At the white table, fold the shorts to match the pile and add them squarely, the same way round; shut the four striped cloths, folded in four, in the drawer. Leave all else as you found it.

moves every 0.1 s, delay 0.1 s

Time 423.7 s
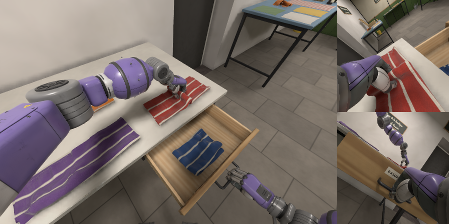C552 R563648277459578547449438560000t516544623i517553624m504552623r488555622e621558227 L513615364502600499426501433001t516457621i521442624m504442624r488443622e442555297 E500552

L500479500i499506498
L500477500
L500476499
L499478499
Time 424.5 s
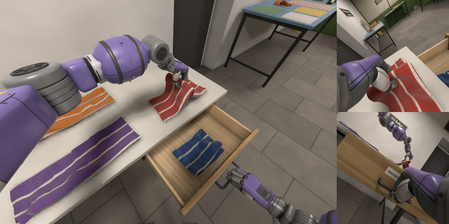C552 R563648277459578547449438560000t515544623i517553624m504552623r488555622e621558227 L513597364502600499426501433001t516458622i520442624m504443624r488444622e439546299 E500552

L500478499
L500477499501501499500
L501477499502501499500
L501477499
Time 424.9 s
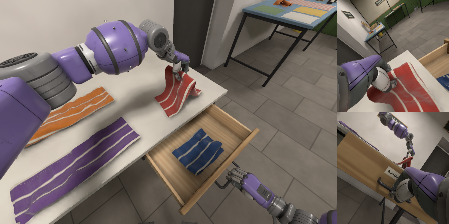C552 R563648277459578547449438560000t515544623i517553624m504552623r488555622e621558227 L513587364503600500426502433000t516458622i520442624m504443624r488444622e437541299 E500552

L500477499501500500500
L500478498501501500500e497487501
L500479499e497487500
L500482499501500499500
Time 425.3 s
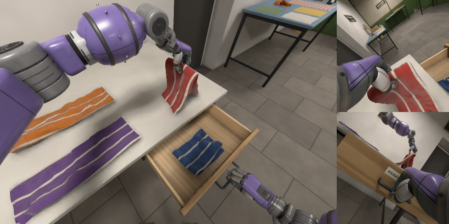C552 R563648277459578547449438560000t515544623i517553624m504552623r488555622e621558227 L513577364503600502425504434000t516458622i520441624m504443624r488444622e436537300 E500552

L500487499501500499500
hold
L500498500
hold
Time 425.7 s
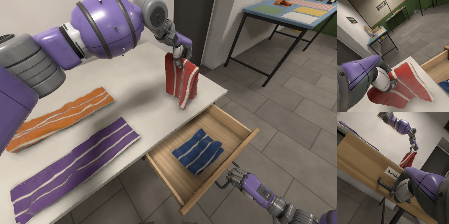C552 R563648277459578547449438560000t515544623i517553624m504552623r488555622e621558227 L513573364504600503425505434000t516458622i520441624m504443624r488444622e435534300 E500552

hold
L503494497
L507488493501501500500
L510482490
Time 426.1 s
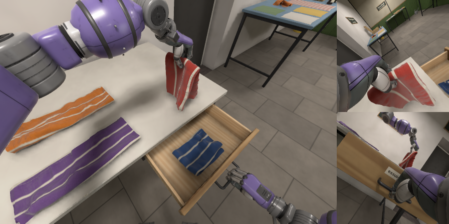C552 R563648277459578547449438560000t515544623i517553624m504552623r488555622e621558227 L514571363504600503425505434000t516458622i520441624m504443624r488444622e436534300 E500552

L512479487501501499500
L517483484
L520491483
L522496482
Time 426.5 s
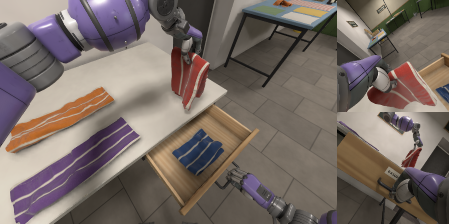C552 R563648277460578547449438560000t515544623i517553624m504552623r488555622e621558227 L520564357505600504424507435000t516457622i520441624m504443624r488444622e437530300 E500552

L524499480e510495502
L524500480e511495502
L525500480e514497502
L524499481e513498501
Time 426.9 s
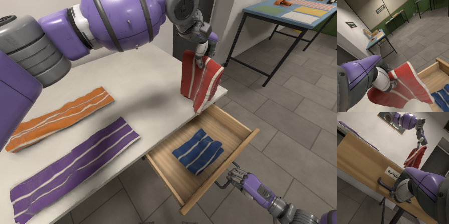C552 R563647277459578547449438560000t515544623i517553624m504552623r488555622e621558227 L531563349505600504424507435000t516457622i520441624m504443624r488444622e441528301 E500552

L524500480e514498501
L523500481
L524500481
L524500481
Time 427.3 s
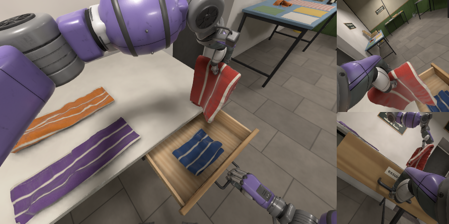C552 R563648277459578547449438560000t515544623i517553624m504552623r488555622e621558227 L541564341505600504424507435000t516457622i520441624m504443624r488444622e448528302 E500552

L524501481
L522508482
L521514484
L520517485
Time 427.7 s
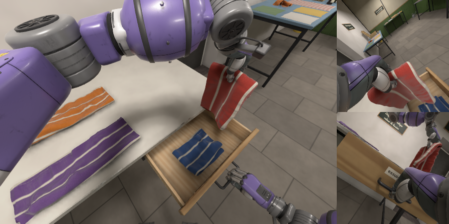C552 R563648277459578547449438560000t515544623i517553624m504552623r488555622e621558228 L551566333505600504424507435000t516457622i520441624m504443624r488444622e456528302 E500552

L520518485
L515522489e511508498
L509525494
L504527497
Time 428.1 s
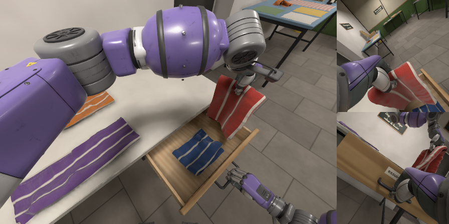C552 R563648277459578547449438560000t516544623i517553624m504552623r488555622e621558228 L559575328505600504424507435000t516457622i520441624m504443624r488444622e462532301 E500552

L501530499
L501529500
L500529500
L500524500
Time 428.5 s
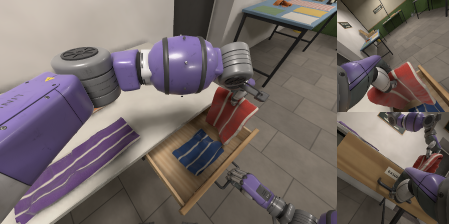C552 R563648277460578547449438560000t516544623i517553624m504552623r488555622e621558227 L560588328505600504424507435000t516457622i520441624m504443624r488444622e463539300 E500552

L500517500
L500509500e500502500
hold
hold
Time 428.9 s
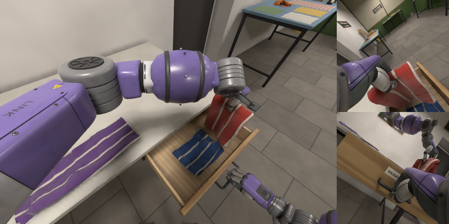C552 R563648277459578547449438560000t515544623i517553624m504552623r488555622e621558227 L560594328505600504424507435000t516457622i520441624m504443624r488444622e464543300 E500552

hold
hold
hold
hold
